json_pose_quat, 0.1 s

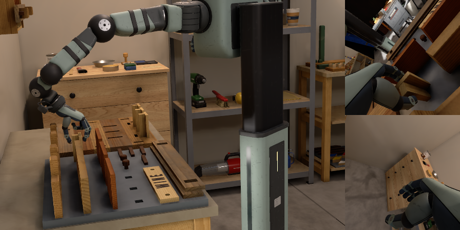R 468 -349 275, 1 0 -100, 98 18 1, 50, tips 13 8 105, 18 71 106, 3 71 105, -10 72 102. L 229 599 98, 0 0 -100, 57 82 0, 36, tips 13 -16 104, 20 -64 105, 6 -64 105, -8 -34 56. Base. Camera -1093 1570 540, 66 -72 -23, -74 -67 -5
{"right": {"position": [0.468, -0.349, 0.275], "rotation": [0.002, 0.642, 0.767, 0.002], "gripper": 0.050, "thumb": [0.013, 0.008, 0.105], "index": [0.018, 0.071, 0.106], "middle": [0.003, 0.071, 0.105], "ring": [-0.010, 0.072, 0.102]}, "left": {"position": [0.229, 0.599, 0.098], "rotation": [0.001, 0.301, 0.953, -0.002], "gripper": 0.036, "thumb": [0.013, -0.016, 0.104], "index": [0.020, -0.064, 0.105], "middle": [0.006, -0.064, 0.105], "ring": [-0.008, -0.034, 0.056]}, "base": [0.000, 0.000, 0.000]}

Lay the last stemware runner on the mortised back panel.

{"right": {"position": [0.467, -0.349, 0.275], "rotation": [0.001, 0.642, 0.767, 0.003], "middle": [0.003, 0.070, 0.105]}, "left": {"rotation": [0.001, 0.301, 0.954, -0.001], "gripper": 0.027, "thumb": [0.012, -0.020, 0.104], "index": [0.020, -0.059, 0.105], "middle": [0.005, -0.060, 0.105]}}
